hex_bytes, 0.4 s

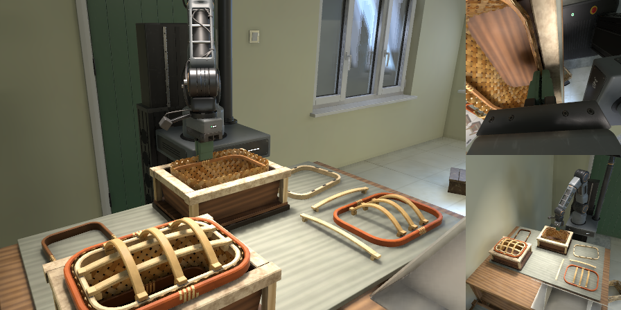R -75 317 934, -1 100 0, -57 0 82, 2. Base. Camera 455, 0 32 95, 100 0 0

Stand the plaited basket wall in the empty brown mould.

8008007F3800800800DCA800800800
